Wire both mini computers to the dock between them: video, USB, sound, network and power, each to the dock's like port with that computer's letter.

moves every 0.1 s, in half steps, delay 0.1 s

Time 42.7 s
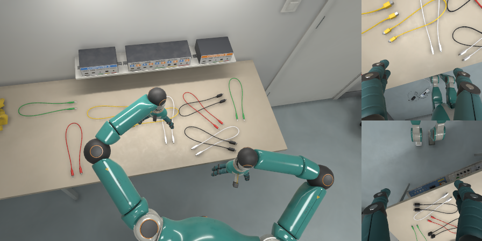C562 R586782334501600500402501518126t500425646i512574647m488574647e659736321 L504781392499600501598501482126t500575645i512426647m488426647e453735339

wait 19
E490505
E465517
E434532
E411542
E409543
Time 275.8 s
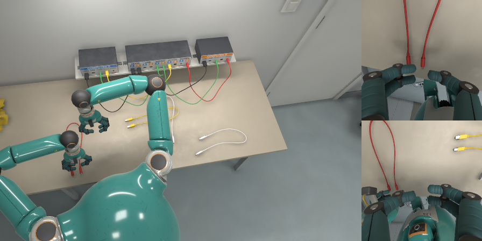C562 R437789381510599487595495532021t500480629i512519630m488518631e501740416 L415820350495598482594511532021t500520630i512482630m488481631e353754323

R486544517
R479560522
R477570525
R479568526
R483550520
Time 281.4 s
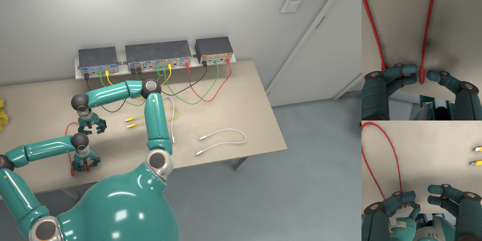C562 R430810389510599487595495532021t500480629i512519630m488518631e497752418 L422833353495598481594510531021t500520630i512481631m488482631e359764330

Li500501500
Lt500499500
L500498500
L500488500
L497474500
L484464496501500498500
L465460487e467470467
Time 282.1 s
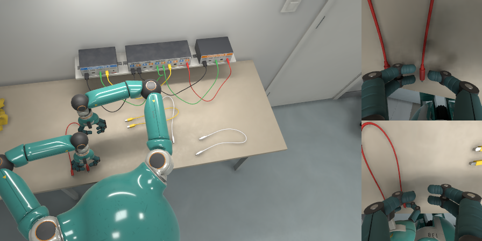C562 R430810389510599487595495532021t500480629i512519630m488518631e497752418 L422829353496598482594510531021t500519629i512482630m488481631e357761328

Re497494500 L442460481502500497500e454466445
L429466476502500494500
L438474477502500494500
L456486483
L476492493
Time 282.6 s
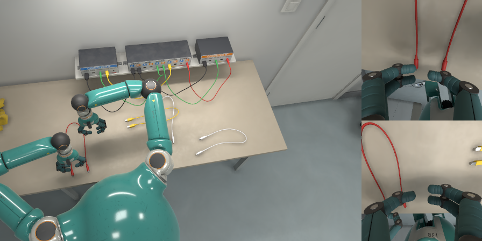C562 R430810389510599487595495532021t500480629i512519630m488518631e497752418 L407820348500599484595505532021t500519629i512482630m488481631e346755313

hold
hold
hold
L502512501
L502526501
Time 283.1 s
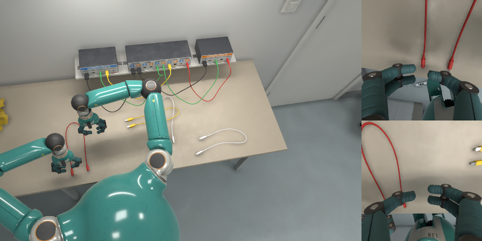C562 R430810389510599487595495532021t500480629i512519630m488518631e497752418 L405820347500599484595506531021t500519629i512482630m488481631e345755312

L500540500500498497500
L501550498
L503546500500500500500
L500536500
L500524500
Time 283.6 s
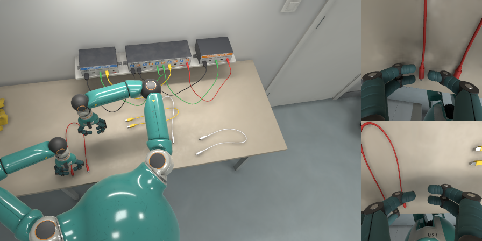C562 R430810389510599487595495532021t500480629i512519630m488518631e497752418 L405831347501599483595505532021t500519629i512482630m488481631e345761313

L500514500
hold
hold
L500500500t500496500i500503501m500504500
L500498500i500504501m500505500
Lt500496500i500504501m500505500
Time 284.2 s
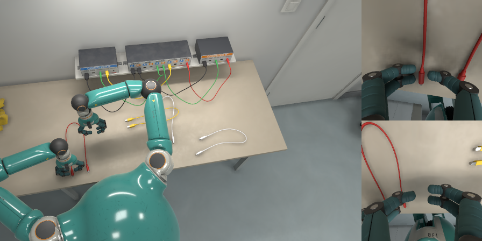C562 R430810389510599487595495532021t500480629i512519630m488518631e497752418 L405833347500599483595505532017t500517629i512483630m488483631e345763313

Lt500497500i500505500m500505500
Lt500497500i500505500m500505500
Lt500497500i500505500m500505500
Lt500497500i500505500m500505500
Lt500501500i500505500m500500499
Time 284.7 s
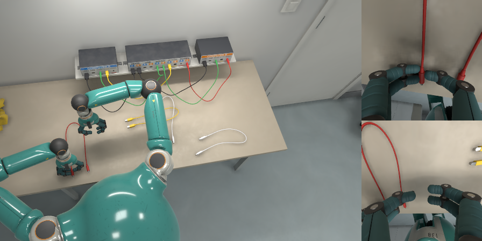C562 R430810389510599487595495532021t500480629i512519630m488518631e497752418 L405833347500599483595505532007t500513630i512489630m488489631e345763313

Lt500496497i500503498m500504497
Lt500485490i500511493m500513492
Lt500477483i500517488m500519488
Lt500476480i500519486m500521486
Lt500476480m500522486
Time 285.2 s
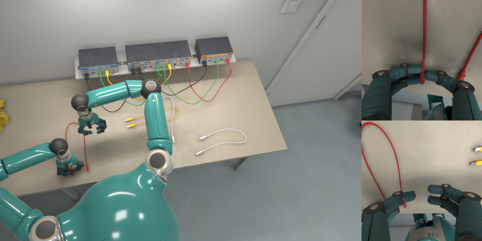C562 R430810389510599487595495532021t500480629i512519630m488518631e497751418 L405833347501599483595505532004t500512629i512493630m488490630e345763313

hold
L500500500t500475479i500519486
L500496500m500523485
L500490500
L500478500
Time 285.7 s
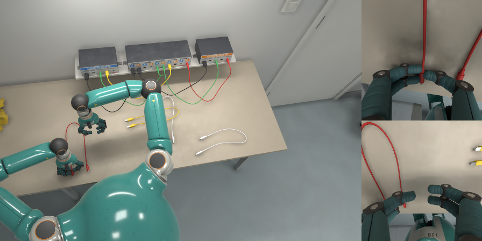C562 R430810389510599487595495532021t500480629i512519630m488518631e497752418 L405832347500599483595505532003t500511630i512493630m488490631e345763313

L500468500e500474497
R497504488 L494458501
R494508471501498498500 L486452502
R490516446 L468456504499500502500
R483520424502498501500 L450462508
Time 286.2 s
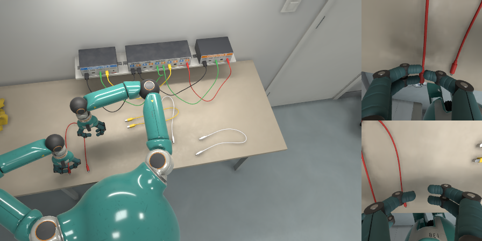C562 R429812382511599487594494533021t500480629i512519630m488518631e493752417 L402821348500599483595506532003t500511630i512493630m488490631e344755310

R481524413502498501500 L433470511499500502500
R481524410500498500500 L426476511
R481524413498498499500 L426480511
R484522420 L429480510501500498500
R487516439499498502500 L445484508
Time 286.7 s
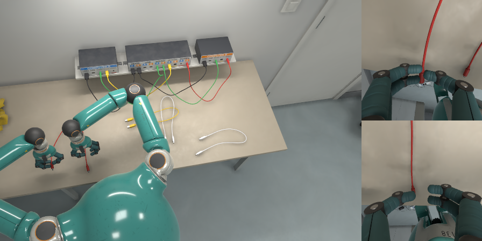C562 R424818361511599488594494535021t500480629i512519630m488518631e480755414 L384814350500598483595506532003t500511630i512493630m488490631e340753301

R492510463 L468492504
R497506480 L485496504
hold
hold
hold
R498512499498498499500
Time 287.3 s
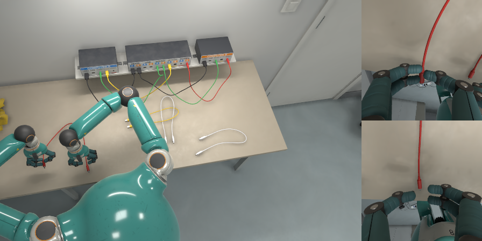C562 R423820353510599488593495536021t500480629i512519630m488518631e473756411 L378812351500599483595505532003t500511630i512493630m488490631e339752297

R497528498e494510498
R498544496500498500500
R498550496
R498548499
R499540502
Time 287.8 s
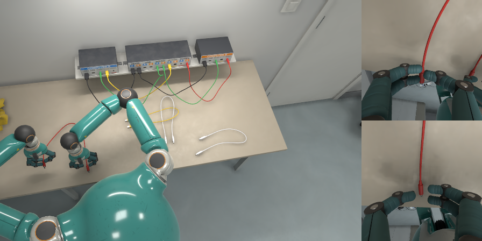C562 R422828352511599487593495537021t500480629i512519630m488518631e471761410 L378812351500599483595505532003t500511630i512493630m488490631e339752297

R500528500
R500516500
R500506500
hold
Ri500499501
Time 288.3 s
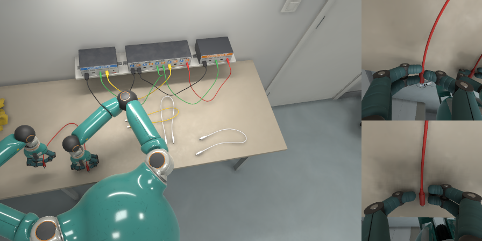C562 R422834352510599487593495537020t500481629i512518630m488518631e471765410 L378812351500599483595505532003t500511630i512493630m488490631e339752297

Rt500500501
Rt500503501i500497501m500496500
R500500500t500504501i500496501m500495500
R500498500t500504500i500496501m500495500
Rt500504500i500496500m500495500
Rt500503500i500495500m500495500
Rt500503500i500495500m500495500
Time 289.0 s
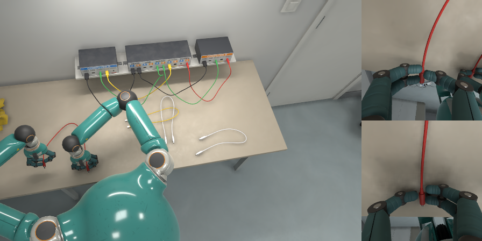C562 R422834352511599487593495537011t500485629i512514630m488513631e471764410 L378813351500599483595505532003t500511630i512493630m488490631e339752297

Rt500501500i500495500m500499500
Rt500498500i500495500m500501500
Rt500500499i500499500m500499499
Rt500510494i500493496m500491495
Rt500520487i500487491m500483490
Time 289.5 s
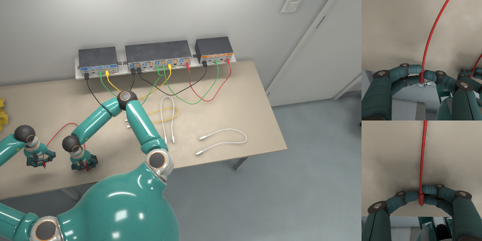C562 R422834352511599487593495537006t500486629i512508631m488510631e471764410 L378812351500599483595505532003t500511630i512493630m488490631e339752297

Rt500522483i500483487m500481487
Rt500523482i500483488m500480487
Ri500483488m500479486
Rt500523481i500482488m500478486
R500498500t500524480i500482487
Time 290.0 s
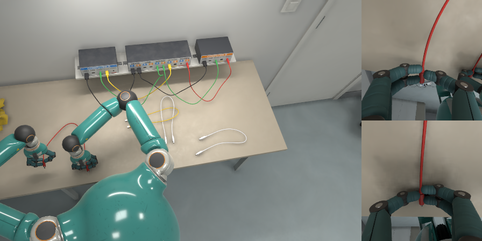C562 R422834352511599487593495537003t500488630i512507630m488510631e471764410 L378812351500599483595505532003t500511630i512493630m488490631e339752297

R500494500 L500494500501492498500e500490497
R500484500t500525478i500481486m500476484 L497486500501480498500
R500466500 L495476504501464496500
R502448501500502500500 L495470504502450494500
R502436504502514501500 L495468504503442495500
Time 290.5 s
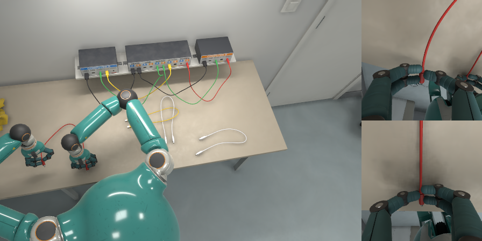C562 R422828352511599487593495537003t500488630i512507630m488510631e471762410 L377809352506599485586503551003t500511630i512493630m488490631e338750295

R504432508503528502500 L495470504503440495500
R503432512506542505500 L495472504503438495500
R503436517509552504500 L496474502503438495500e496484468
R504440518509556504500 L499474502505440496500e497480466
R506440519509558504500 L496476502505440496500e499480467
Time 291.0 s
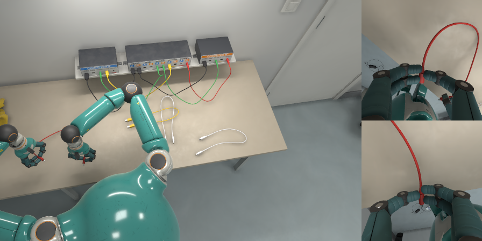C562 R423809356502600491600498496003t500488630i512507630m488510631e478747412 L376800353517598497539496592003t500511630i512493630m488490631e337746285

R506442522511558505500 L496478502505438496500e499484467
R505446523511558505500 L495480504506438499500
R507456532509558504500e528456495 L494482508507438500500
R509466543509558504500e536460498 L493484510507438500500
R512476553509558504500 L492486511507438500500
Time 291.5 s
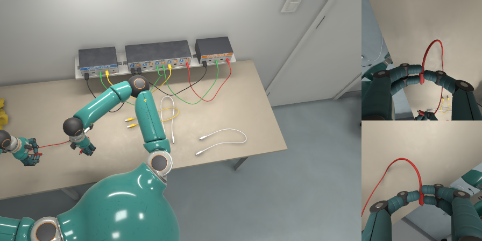C562 R424795365495600502583505444003t500488630i512507630m488510631e486735411 L375795355515598514481489598003t500511630i512493630m488490631e337742278

R512484558511558505500 L491488513506438502500
R511486560511560505500 L491488513505438503500
R511486560511558505500 L492486514505438503500
R511486560509558504500 L493486513505438503500
R511486560511558505500 L491488513505438503500
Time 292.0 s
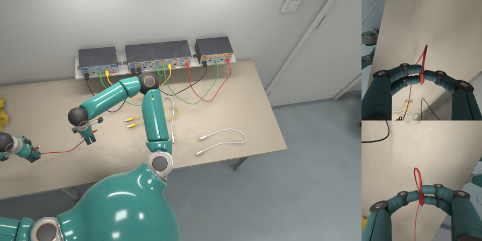C562 R427792380495599513546514412003t500488630i512507630m488510631e494731412 L373792358503597524435483574003t500511630i512493630m488490631e337740277

R511484560511558505500 L492488514504438505500e508482520
R511486560509558504500 L492488514503438507500e511478530
R511486560511558505500 L491484516504438508500
R510484559511558505500 L490486517503438507500
R510486559511558505500e508490496 L490486517501436506500
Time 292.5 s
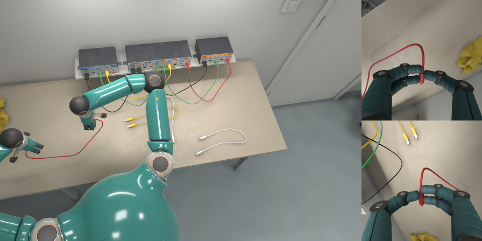C562 R431787398501597525486525404003t500488630i512507630m488510631e500728412 L369787363481595523405476519003t500511630i512493630m488490631e340734286

R510486561511558505500e506488495 L492484519500436507500
R510484561511558505500e503490495 L490484520501438508500
R511484560509558504500 L488482521500438507500
R510486559509556504500 L486482522498440506500
R507488552509550504500 L485480524498446506500e528482547
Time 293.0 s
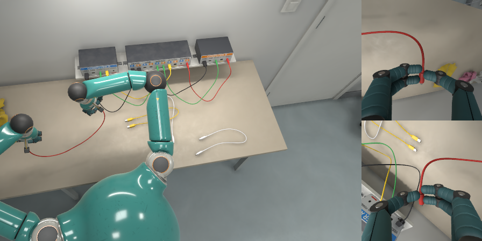C562 R434783415513594530437531429003t500488630i512507630m488510631e501727411 L366782368465594507412470464003t500511630i512493630m488490631e346730300

R506492539508538503500 L489486519498460506500
R504492525506524502500 L493490513499474504500
R501496513504512501500 L497496505500486503500
hold
R500500500500500500500
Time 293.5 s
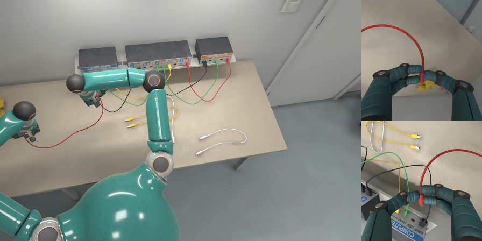C562 R435781422518593532423533445003t500488630i512507630m488510631e500726411 L364780371462592498423467445003t500511630i512493630m488490631e350728306

hold
hold
hold
hold
hold
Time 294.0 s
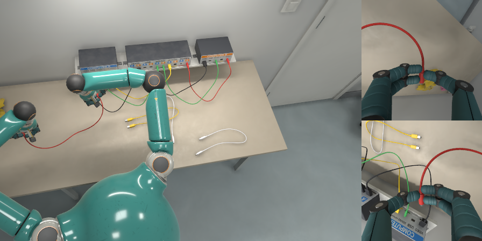C562 R435781422517593531423533445003t500488630i512507630m488510631e500726411 L364780371462592499423467445003t500511630i512493630m488490631e350728306

B500497497
B500492491
B500487484
B500482478
B499477473
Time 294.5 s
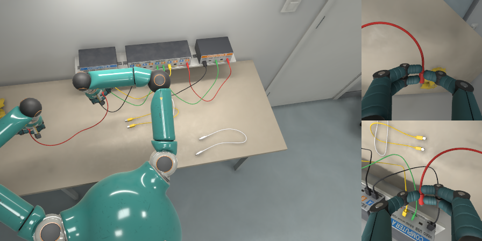C562 R445781426519593531421533448003t500488630i512507630m488510631e510726412 L372780378462592500421467449003t500511630i512493630m488490631e355728314

B499473468
B499469464
B498467461
B498466459
B498465457
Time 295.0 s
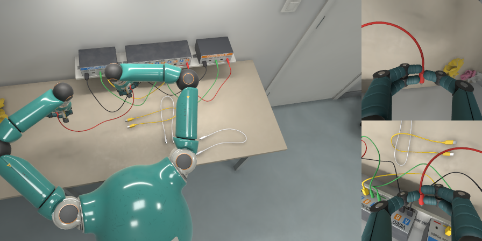C562 R480781438523593528414533460003t500488630i512507630m488510631e542726415 L401780401462592506414467460003t500511630i512493630m488490631e375728340

B498465458
B498465459
B499466460
B499469463
B499472467
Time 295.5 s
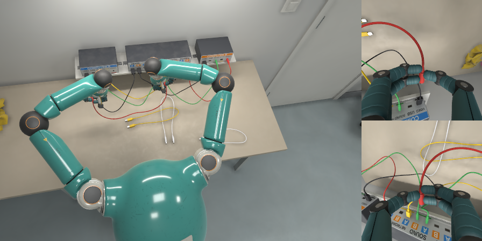C562 R519782445527593524409533474003t500488630i512507630m488510631e577726413 L436780421463592511409467474003t500511630i512493630m488490631e401728364

B499476471
B499480476
B500485482
B500490488
hold
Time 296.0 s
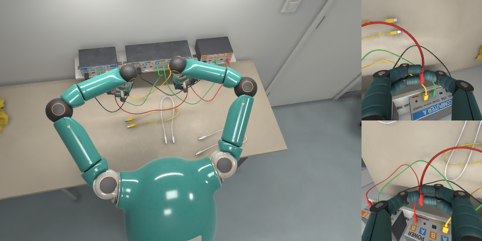C562 R541781446529593521407533481003t500488630i512507630m488510631e596726409 L456780429464592514407467482003t500511630i512493630m488490631e416728375

hold
hold
hold
hold
hold
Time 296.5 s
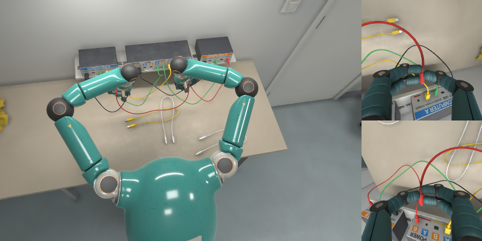C562 R541781446529593521407533481003t500488630i512507630m488510631e596726409 L455780429464592515407467482003t500511630i512493630m488490631e416728375

hold
hold
R497506514502498500500 L495506513
R492512529504498501500 L492512529
R486520550504496501500 L488520551
R483524566506496501500 L483522566
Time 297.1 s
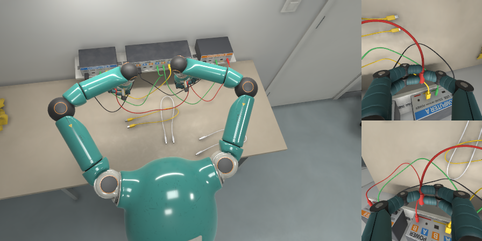C562 R540783449528593523407533481003t500488630i512507630m488510631e595727410 L454781432464592515407467482003t500511630i512493630m488490631e417729377

R484520570 L482518568500498500500
R485512564504498503500 L485512562
R489504547 L491506545
R494502527 L494504527
R497500514 L497500514
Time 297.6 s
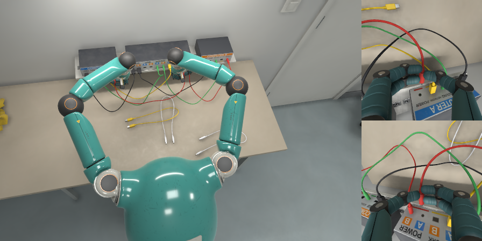C562 R536787466527593526408532480003t500488630i512507630m488510631e587732414 L451785448465593513407467481003t500511630i512493630m488490631e423734383

L499500504
R500500500
hold
R500500500
R499500506498500498500 L499500506
